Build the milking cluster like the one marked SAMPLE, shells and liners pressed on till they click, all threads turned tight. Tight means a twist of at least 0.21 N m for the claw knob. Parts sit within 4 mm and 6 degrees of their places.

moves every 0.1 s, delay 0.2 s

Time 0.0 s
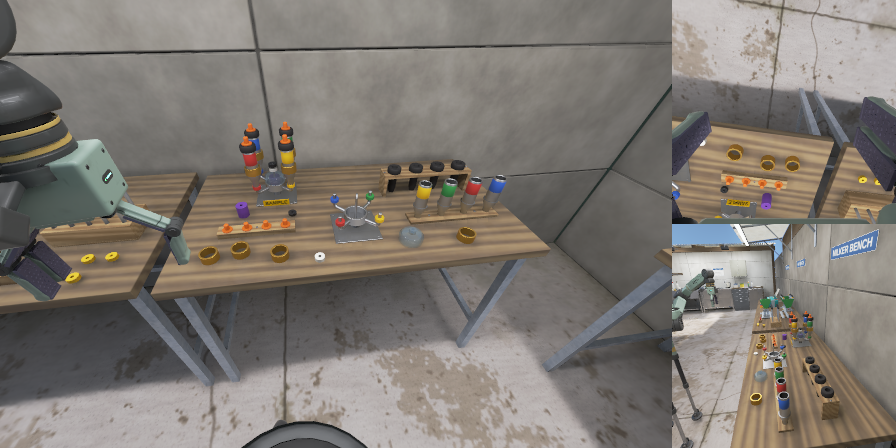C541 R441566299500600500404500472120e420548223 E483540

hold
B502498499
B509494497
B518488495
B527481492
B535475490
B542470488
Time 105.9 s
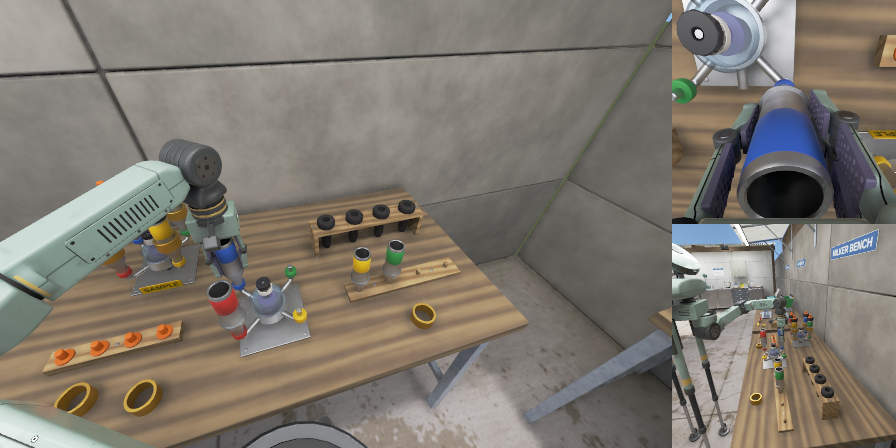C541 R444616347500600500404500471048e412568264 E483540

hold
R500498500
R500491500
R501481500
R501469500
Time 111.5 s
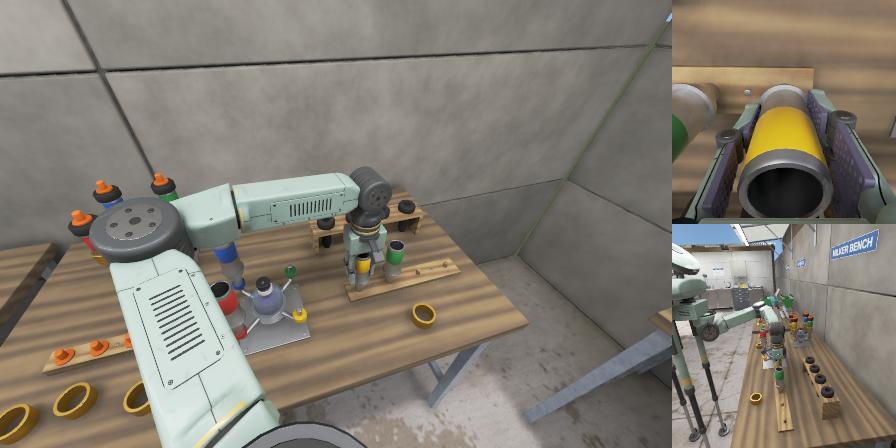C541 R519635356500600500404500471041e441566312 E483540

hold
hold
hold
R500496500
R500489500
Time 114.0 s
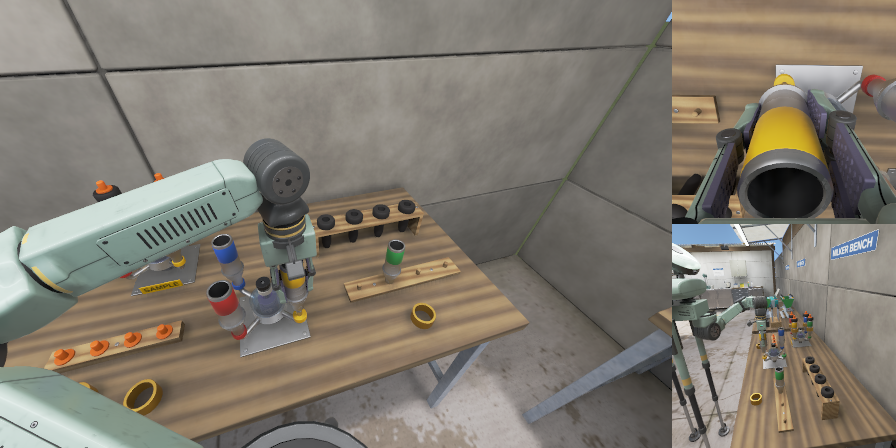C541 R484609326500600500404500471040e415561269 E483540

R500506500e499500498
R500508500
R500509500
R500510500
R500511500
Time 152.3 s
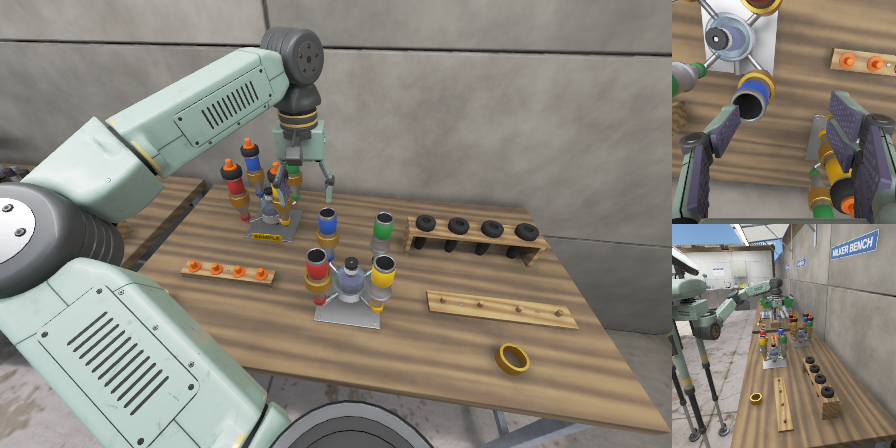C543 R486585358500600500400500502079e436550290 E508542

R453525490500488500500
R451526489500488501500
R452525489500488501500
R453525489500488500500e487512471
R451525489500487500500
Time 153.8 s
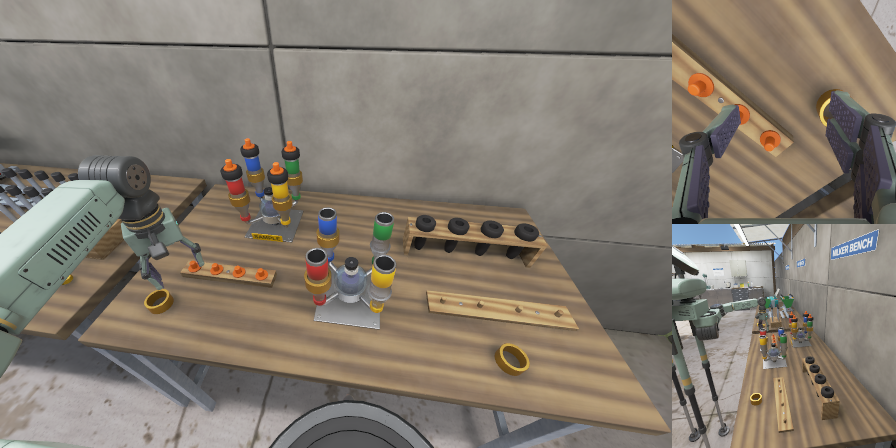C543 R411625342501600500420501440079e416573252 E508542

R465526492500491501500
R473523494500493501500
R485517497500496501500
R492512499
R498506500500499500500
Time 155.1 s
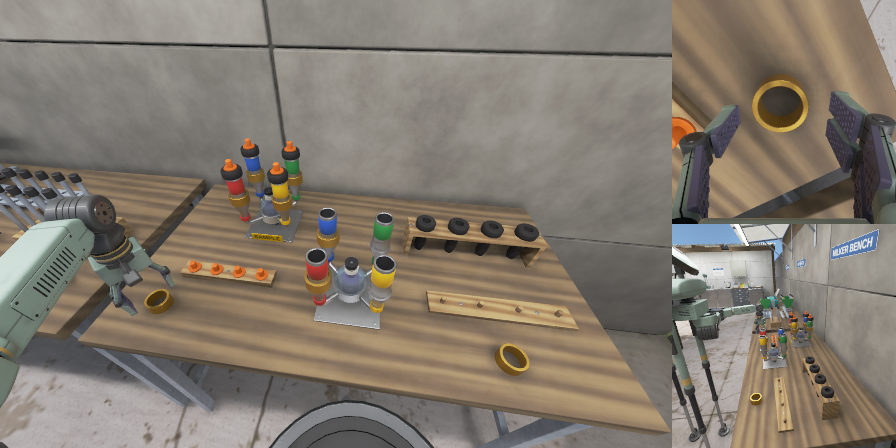C543 R392641337500600500432500427079e416582250 E508542

hold
R501503502
R502507503
R502512502
R501515501
R500516500
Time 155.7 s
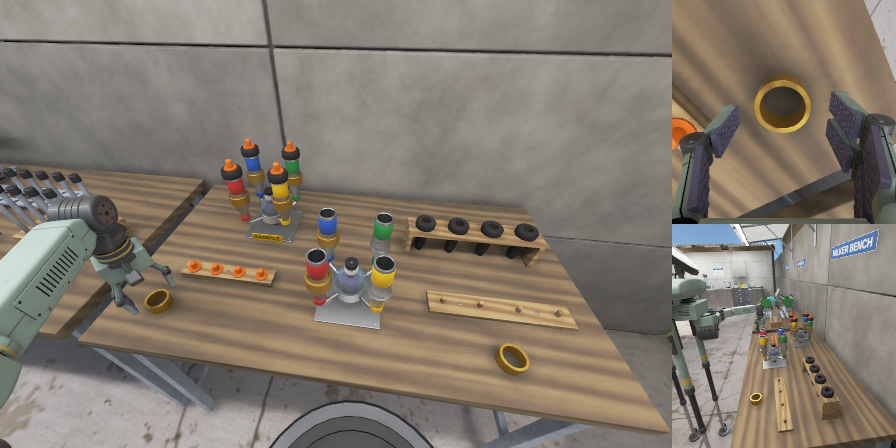C543 R392642338500600500432500427079e416582251 E508542

R500514500
R500510500
R500506500
hold
hold
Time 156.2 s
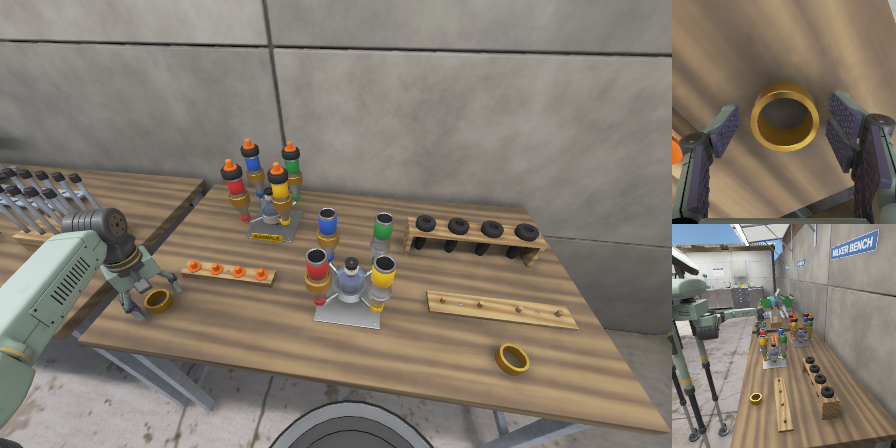C543 R392649338500600500432500427079e415585251 E508542

hold
R500500500500500500468
hold
hold
hold
hold
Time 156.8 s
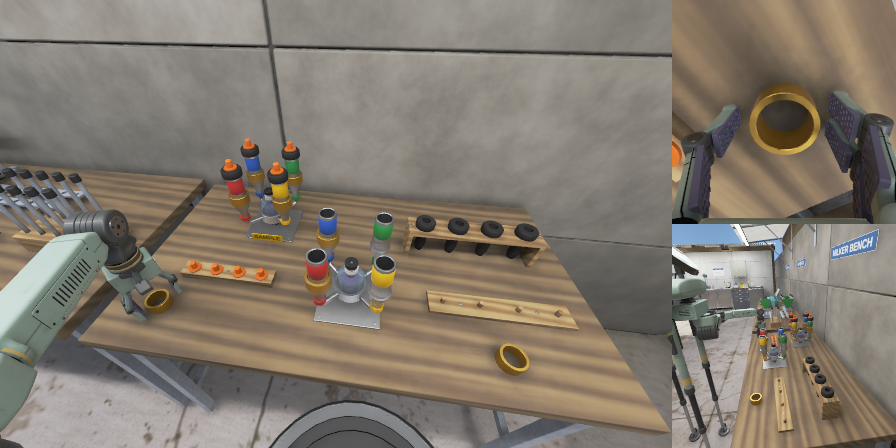C543 R392650338500600500432500427074e415586251 E508542

hold
hold
hold
hold
hold
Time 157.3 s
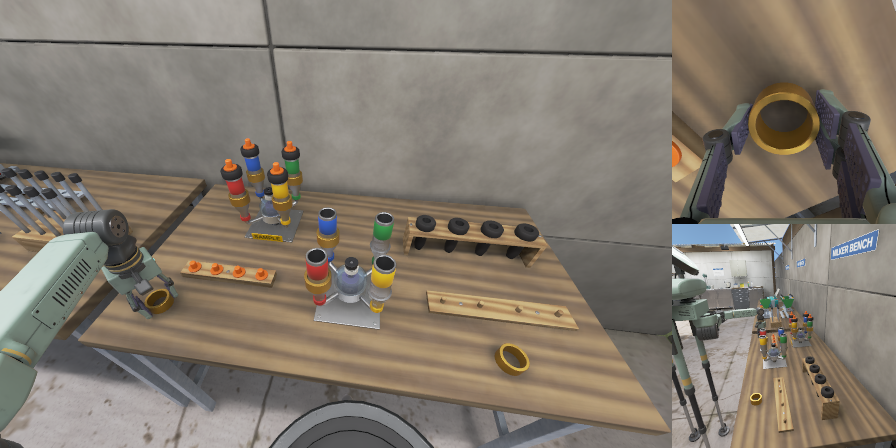C543 R392650338500600500432500427055e415586251 E508542

R500496500
R500488500
R501475500500501500500
R504462500
R511453499500502500500
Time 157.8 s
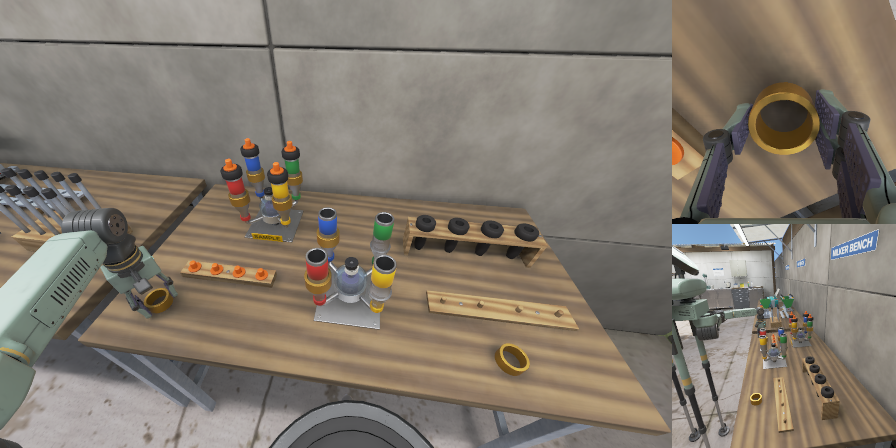C543 R392648338500600500432500427055e416585251 E508542

R519449498500504500500
R527449497500506500500
R534454497500507500500
R539459496500508499500
R543463496500509499500
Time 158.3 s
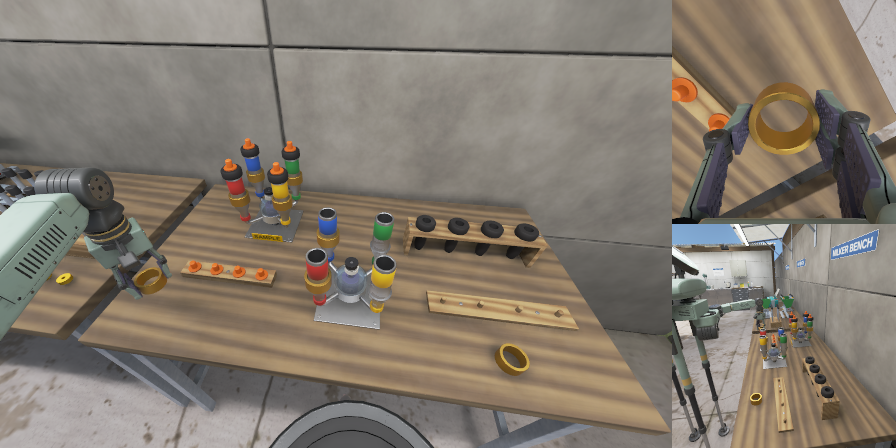C543 R400625337500600500428500431055e416573249 E508542

R546467496499510499500
R549471496499510500500
R552473496500511500500
R553476495500511499500
R554478495500511499500
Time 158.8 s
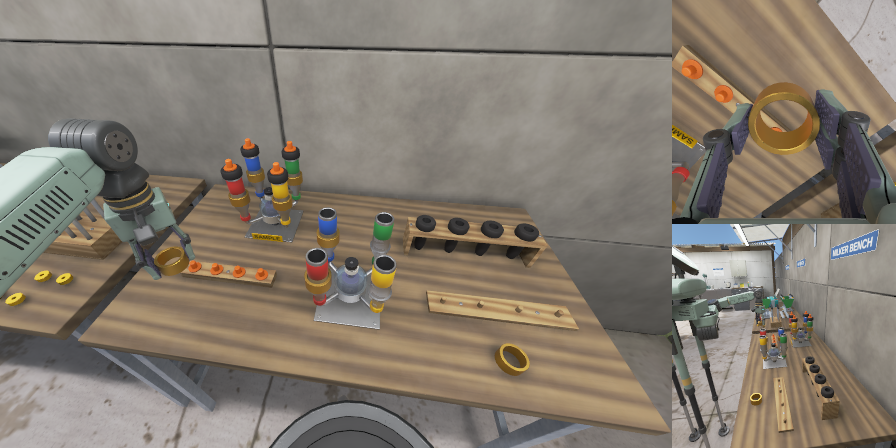C543 R422606335499600500418500443055e418563246 E508542

R555480496500511499500
R555481496500511499500
R555483495499511499500
R556485495499512499500e507486518
R557486495500512499500e508485520
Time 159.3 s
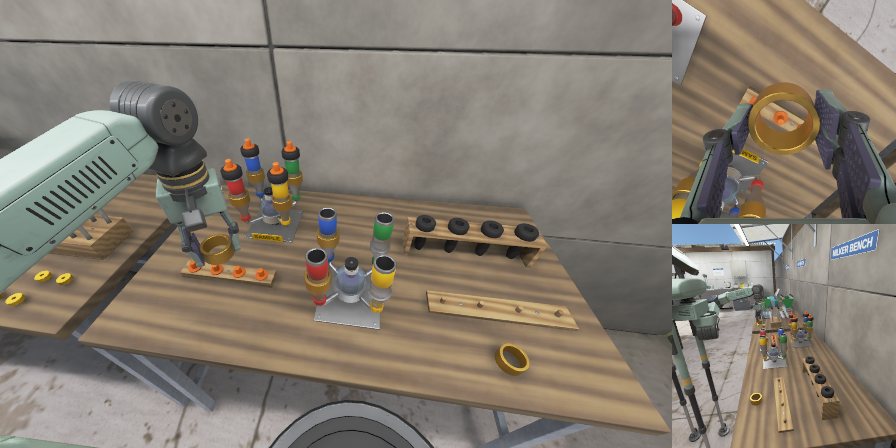C543 R450595332499600501408500461055e420557250 E508542

R555486495500511499500e509485522
R555487495500511499500e510488528
R556488496500512499500e510495536
R556490496500512499500e511499541
R557491495500512499500
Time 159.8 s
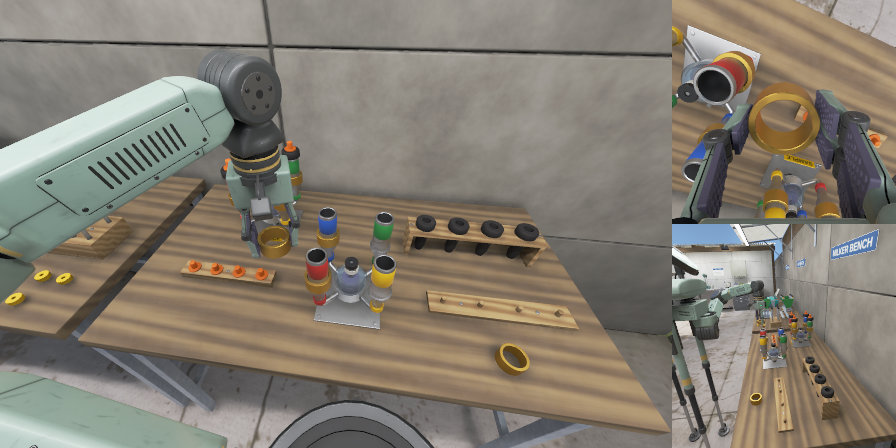C543 R476588330499600500402500478055e425549261 E508542

R557492495500512499500
R555495495500511499500
R555500495500511499500e525493541
R548507496500510500500e523503542
R538513497500508499500
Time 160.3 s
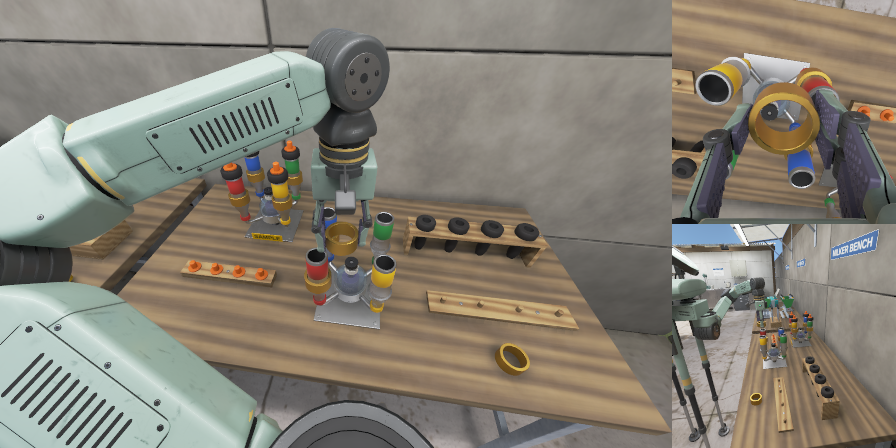C543 R509583327500600500400500502055e434544281 E508542

R523516499500505499500
R511513499
R504509499
R501504500
hold
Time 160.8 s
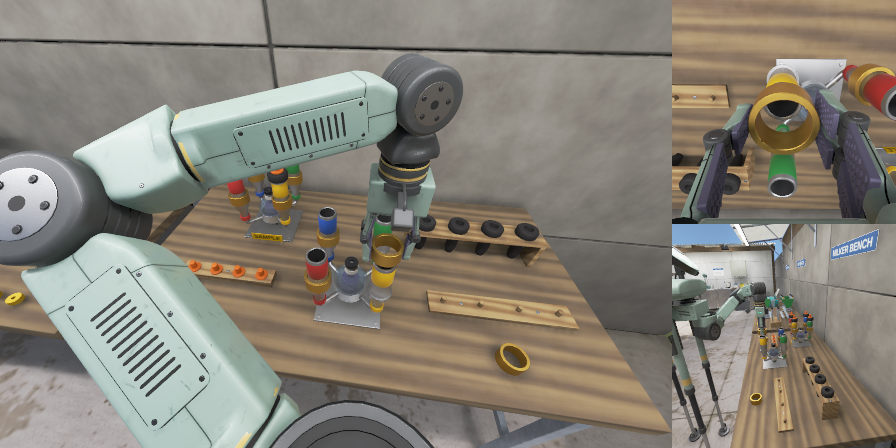C543 R526589325500600500401500514055e442545296 E508542

hold
hold
R499503500
R499507500
R500509500499500500500
R500509500
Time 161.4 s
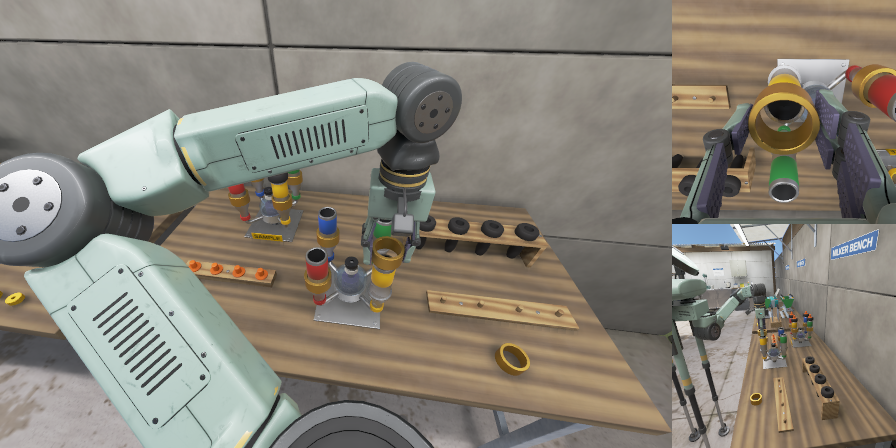C543 R526590325500600501401500514055e442546296 E508542

R500513500
R500519500
R500527500
R500531500e497510503
R500529500e497509502
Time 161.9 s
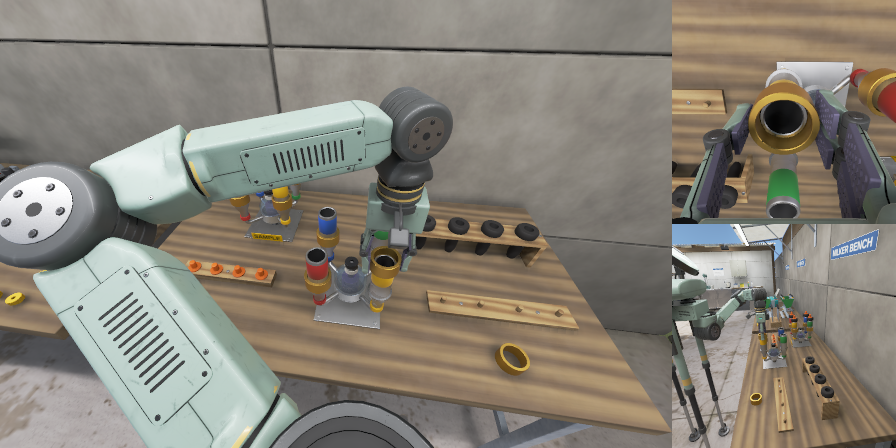C543 R526598325500600500401500514055e441549297 E508542

R500526500e497508502
R500519500
R500513500
R500508499
R500505500
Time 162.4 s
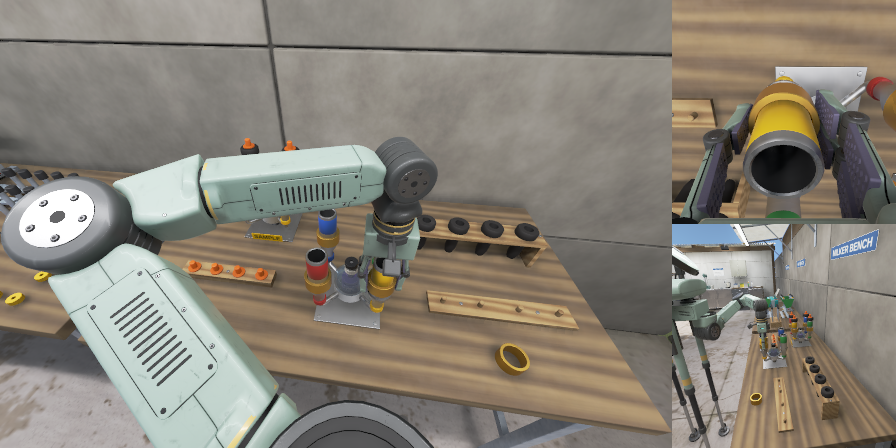C543 R526613325500600500401500514055e440554299 E508542

hold
hold
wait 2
R500501500500500500523
hold
hold
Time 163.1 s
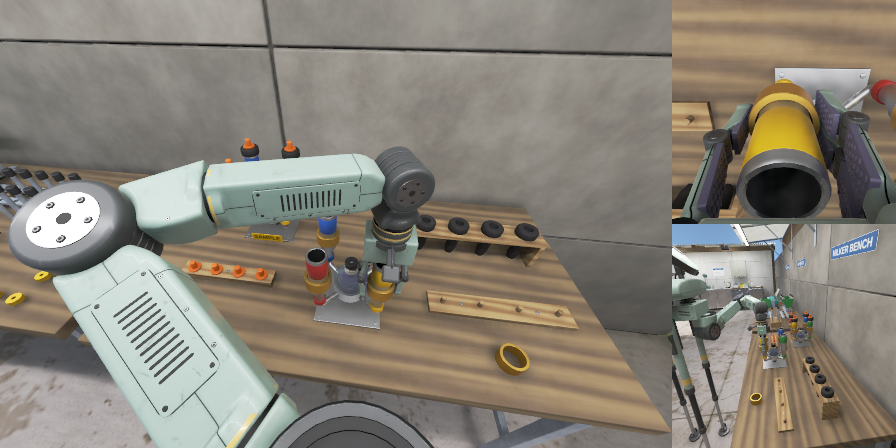C543 R526615325500600500401500514055e439555299 E508542

hold
hold
hold
R500497500
R500492500
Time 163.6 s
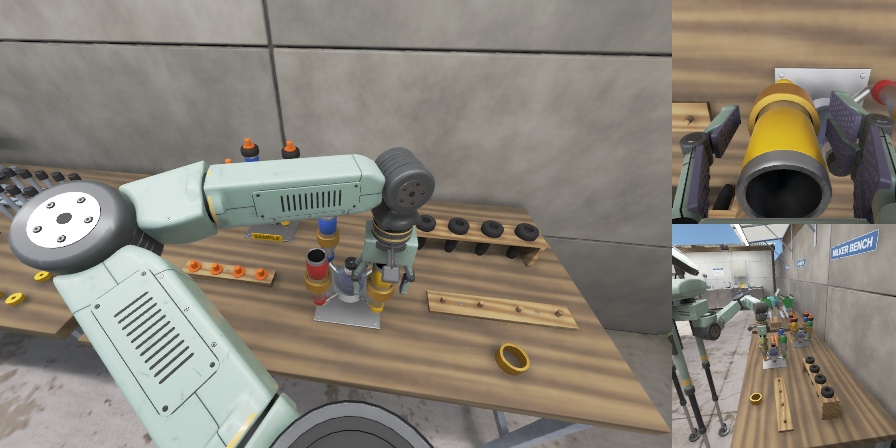C543 R526615325500600500401500514078e439555299 E508542

R500483500
R500472500
R499464500
R500460500
R500463500
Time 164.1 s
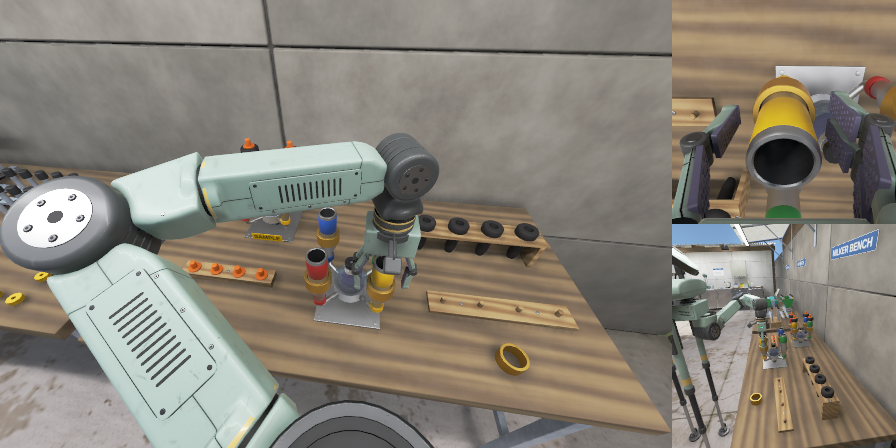C543 R526608325500600500401500514078e440553298 E508542

R500470500
R500477500e504489496
R500485500
R500493500
hold
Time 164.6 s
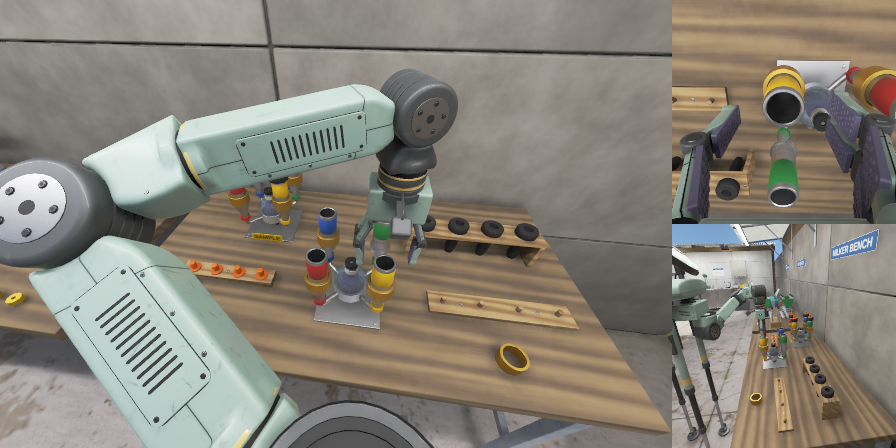C543 R526591325500600500401500514078e442546296 E508542

hold
hold
B500499501
B499495502
B497490505
R501499500 B496484508
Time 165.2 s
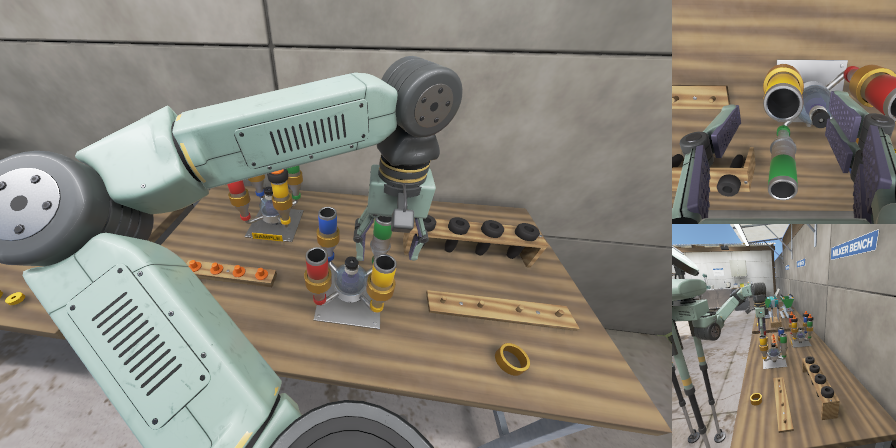C543 R526589325500600500401500514078e442545296 E508542

B495479511
B494474514
B493470516
B492466518
B491463519
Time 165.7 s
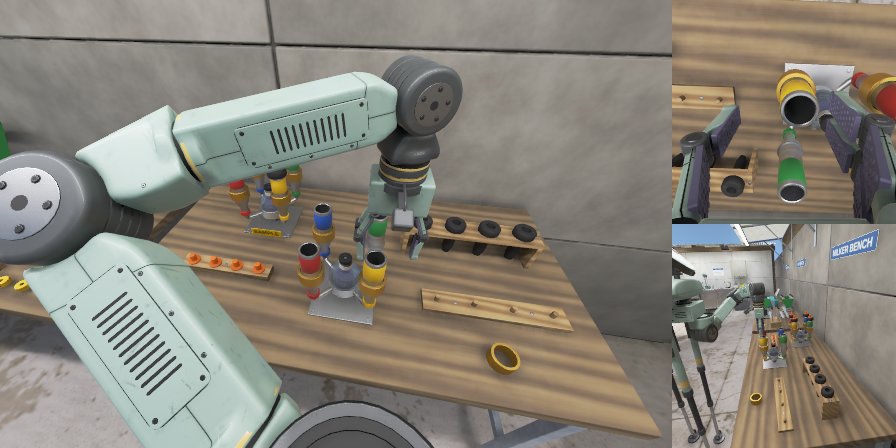C543 R526589325500600500401500514078e442545297 E508542

B491460520
B490458522
B490457523
B490456523
B490456523
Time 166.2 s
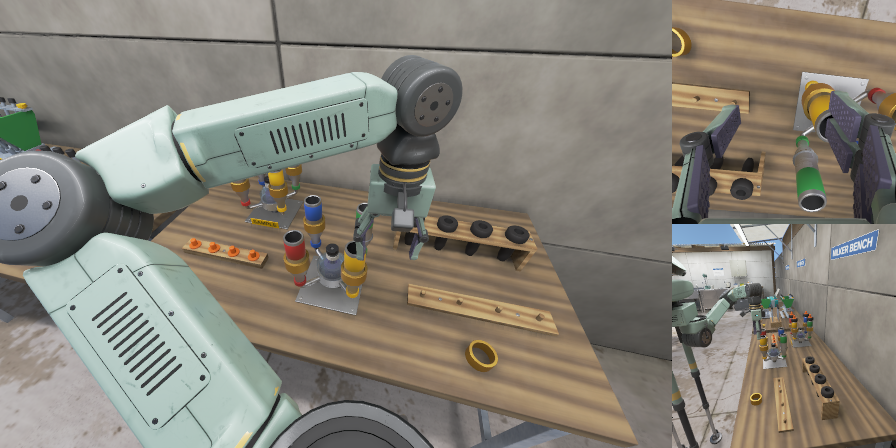C543 R526589325500600500401500514078e441545297 E508542

B490458522
B490459522
B491460521
B492463519
B492466517
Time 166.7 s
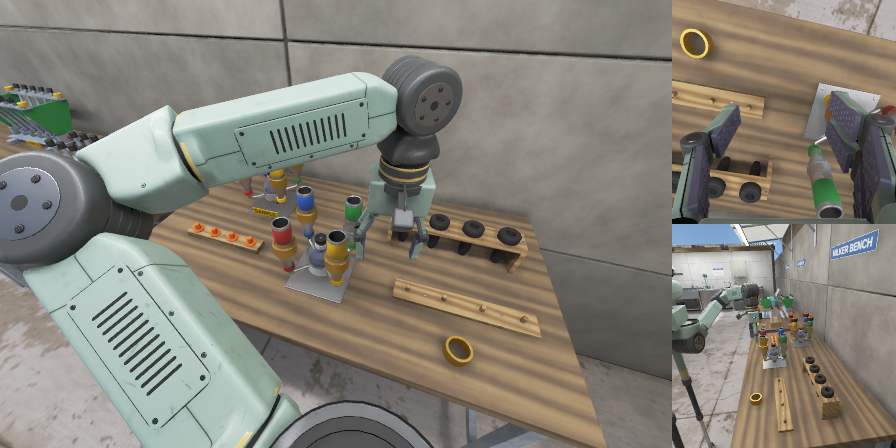C543 R526589325500600500401500514078e441545297 E508542

B493470515
B494476513
B495481511
B496485508
B498490505
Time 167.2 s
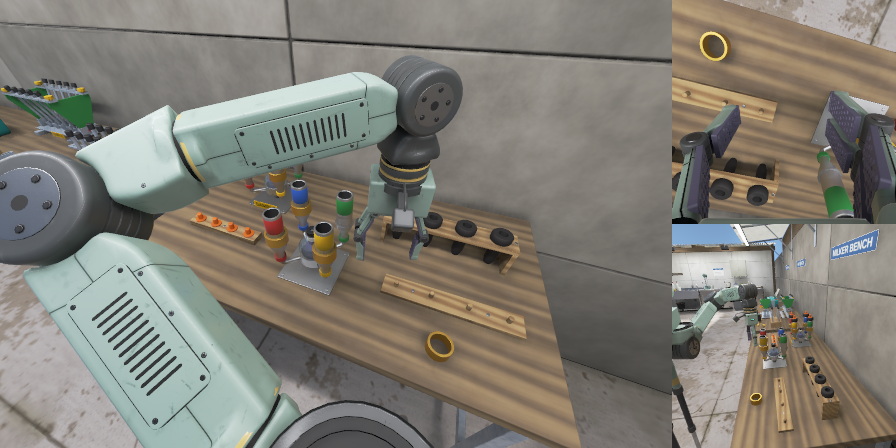C543 R526589325500600500401500514078e442545297 E508542

hold
hold
hold
hold
hold
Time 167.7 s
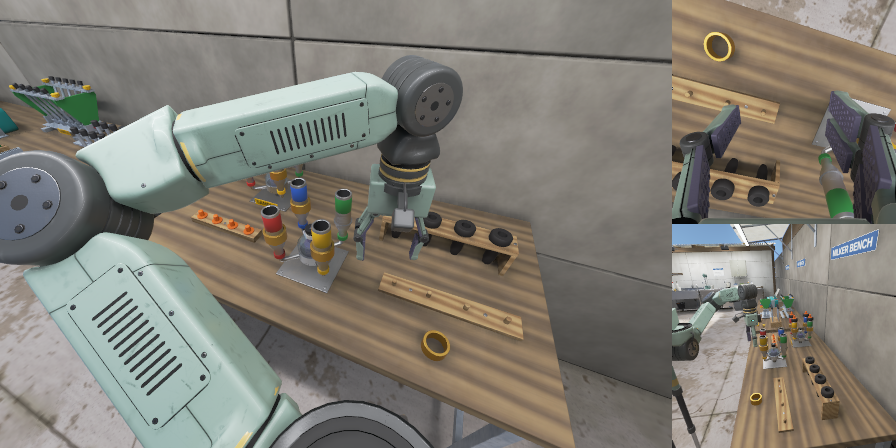C543 R526589325500600500401500514078e443545296 E508542

R504505498500501500500
R509511496500502500500
R517520492500504500500e507508515
R523528489500505500500e511519526
R528534487500507500500e516520530
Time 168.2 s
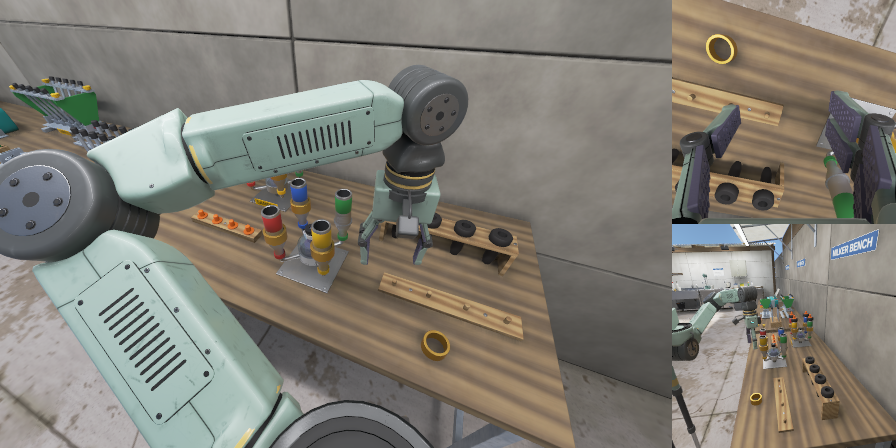C543 R529592324500600500401500516078e443545297 E508542

R531538486500507500500
R532539484500507500500
R532539484500507499500
R531539485500508499500
R529539486500507499500
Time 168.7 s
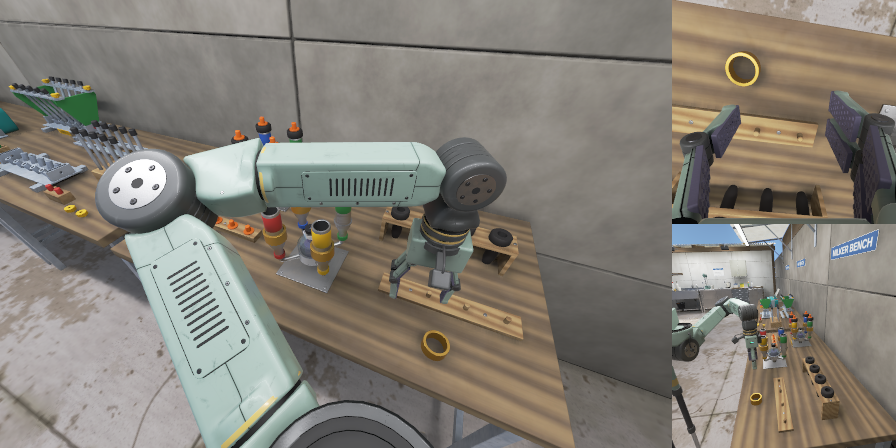C543 R544611317499600500404499528078e453552311 E508542

R526541488500506500500
R520541491500505500500
R512537494500503499500
R506530497
R503521499
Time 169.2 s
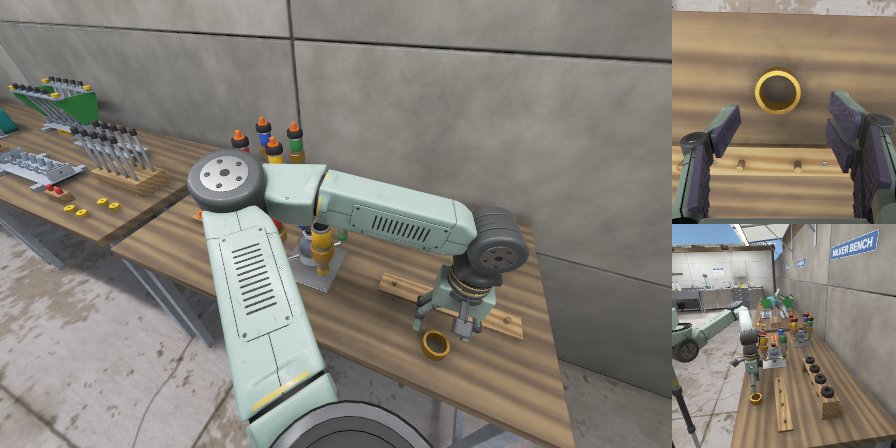C543 R557632310499600500408499539078e468559323 E508542

R502513500
R500506500
hold
hold
R500500500500501500500
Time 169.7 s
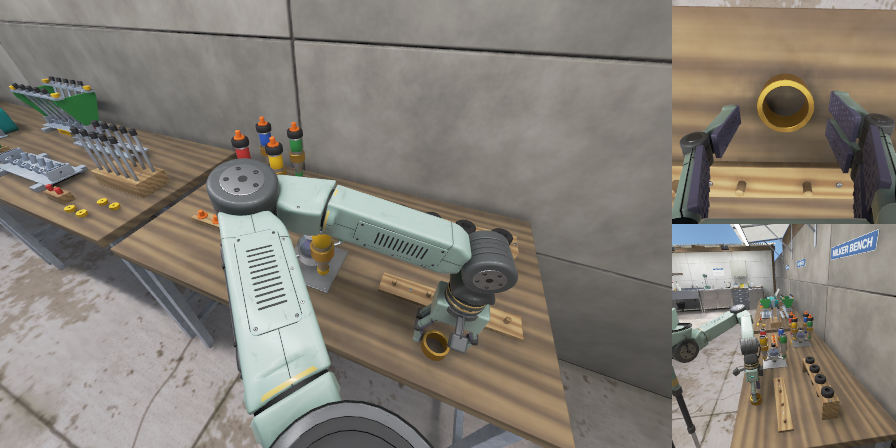C543 R558641310500600500408500539078e471563326 E508542

hold
hold
R500503500
R500507500
R500512500
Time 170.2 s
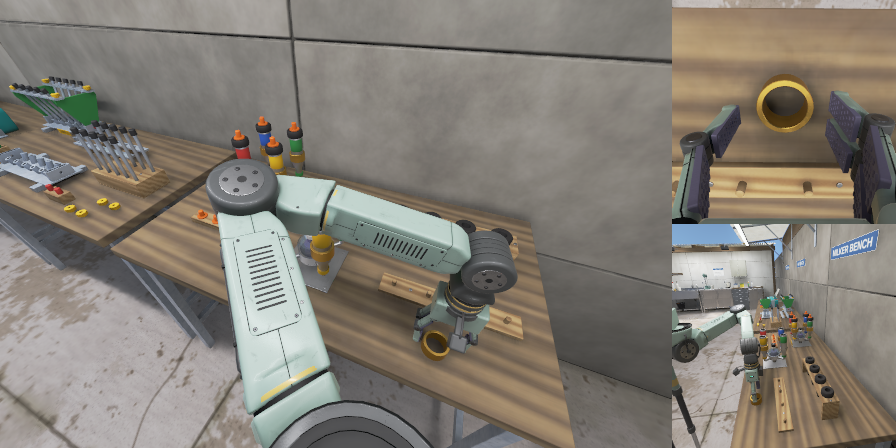C543 R558641310500600500408500540078e471563326 E508542

R500515500
R500515500
R500513500
R500508500
R500505500
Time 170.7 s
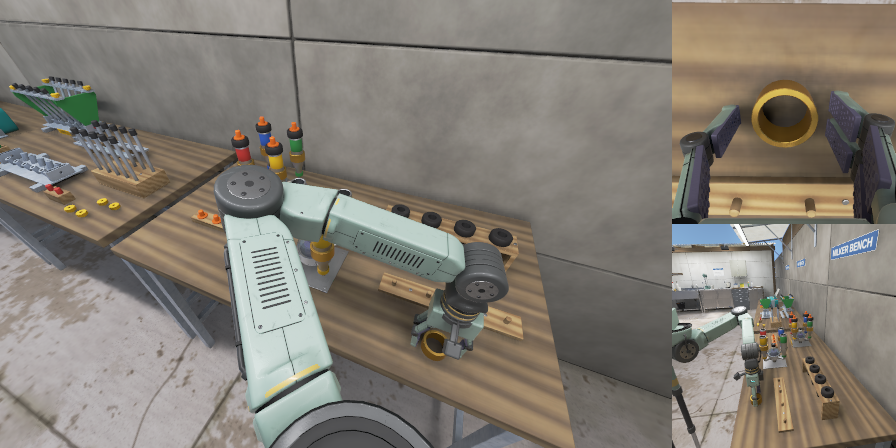C543 R558647310500600500408500539078e471566327 E508542

hold
hold
hold
R500500500501499500468
hold
R500500500500500500500
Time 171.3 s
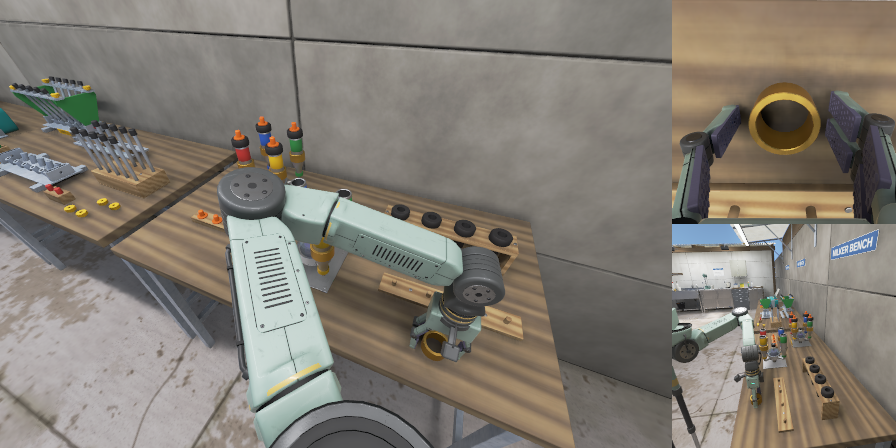C543 R558649310500600500408500539078e472568328 E508542

hold
hold
hold
hold
hold
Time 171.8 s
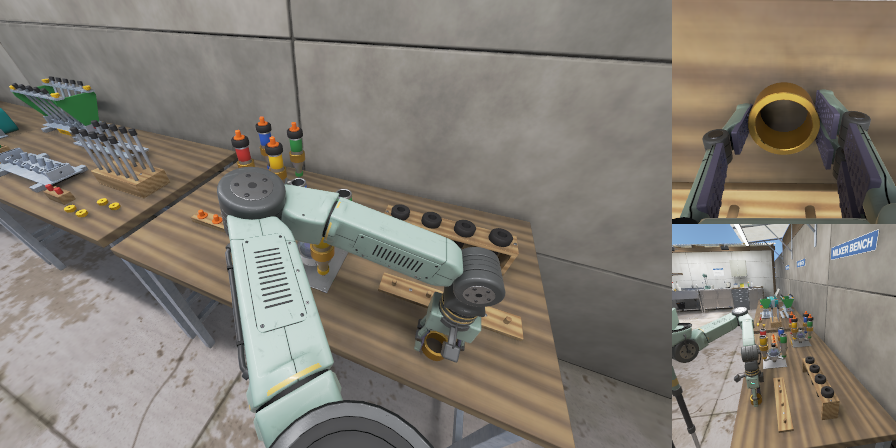C543 R558649310500600500408500539055e472568328 E508542

hold
hold
R500496500
R500488500
R499476501
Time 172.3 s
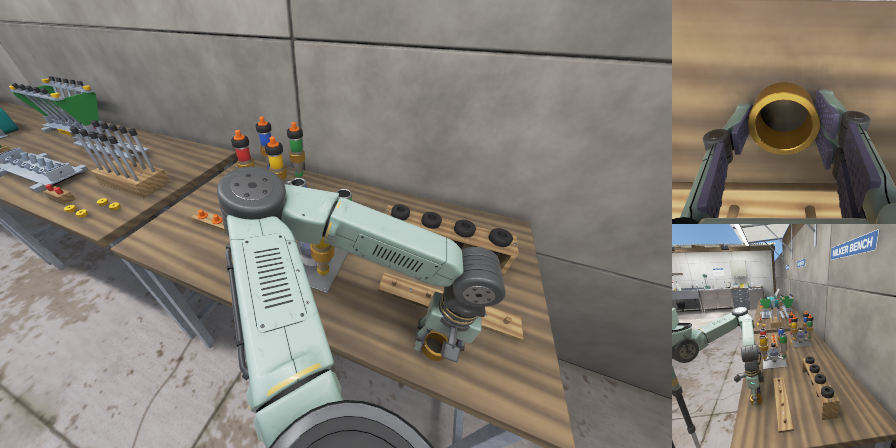C543 R558649310500600500408500539055e472568328 E508542

R498462502
R496451506
R492447511500499501500
R488447517
R484450522500498500500
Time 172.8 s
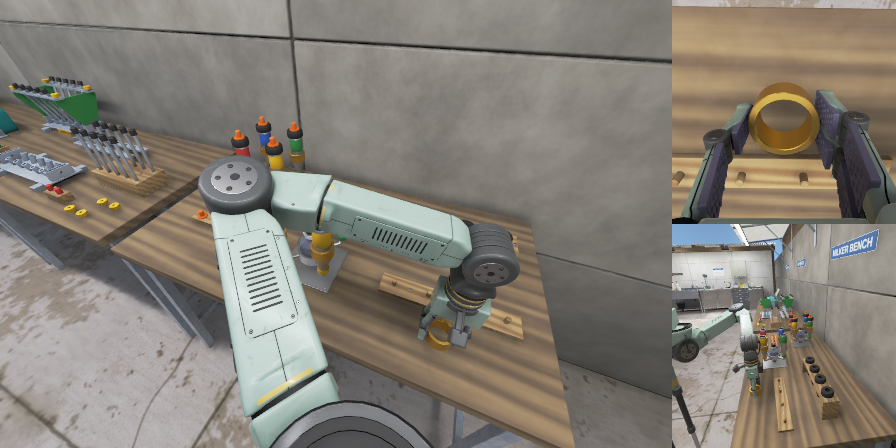C543 R557634311500600500408500539055e469560324 E508542

R480454528500498500500
R477459532500497500500
R475465535500497500500
R472468539500497501500
R471473540500497501500e488496489
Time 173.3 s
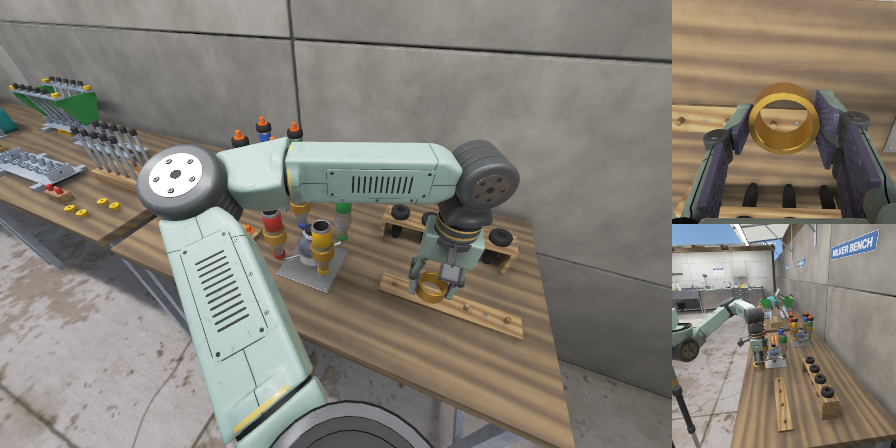C543 R549609323500600500407500536055e458553316 E508542

R470477542501497500500e490496490
R469479544501497500500
R469482544501497500500
R468484545500496501500
R468485544501496501500
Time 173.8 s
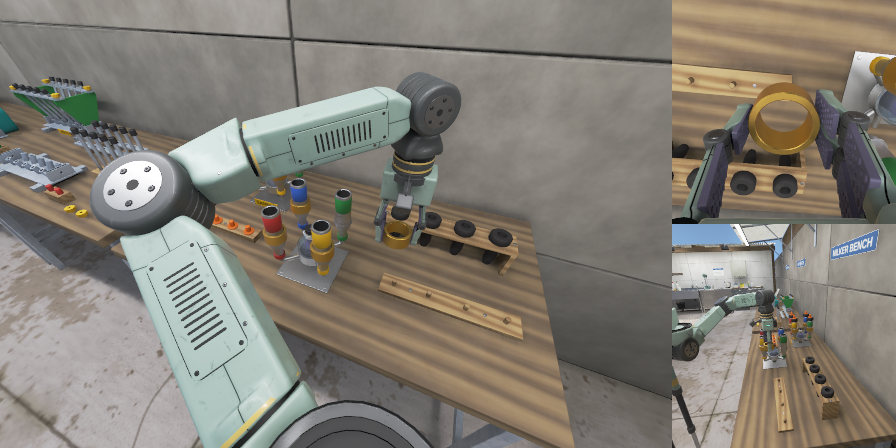C543 R533595345501600500405501531055e452553310 E508542

R468486544501496501500
R469489544501497501500
R471494541501497500500
R477501534501497500500
R483506524
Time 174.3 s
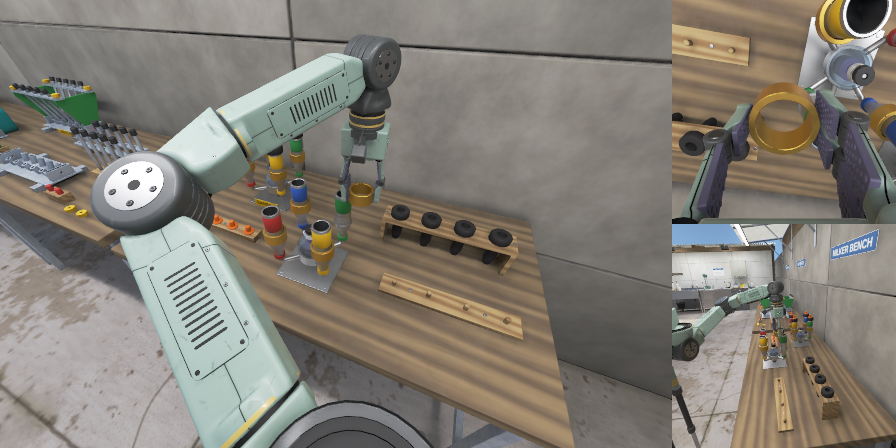C543 R516587368500600499403500524055e452553311 E508542

R491509513
R497508505
hold
hold
hold
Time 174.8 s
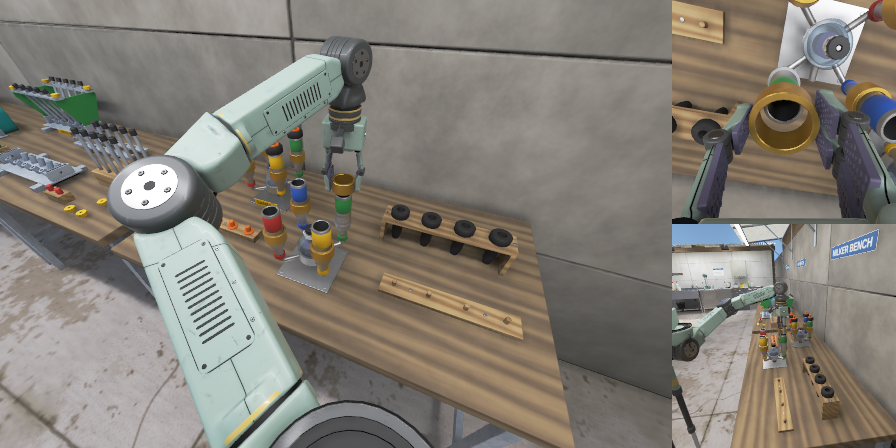C543 R508590379500600500402500522055e453555313 E508542

R501503501
R501507501
R501510501
R501510500
R500513500
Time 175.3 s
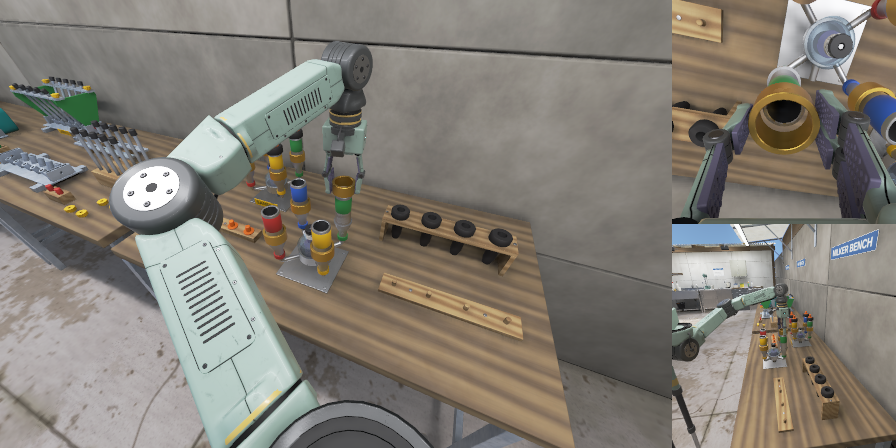C543 R509592380500600500402500522055e453556313 E508542

R500519500
R500527500
R500531500
R500529500
R500525500
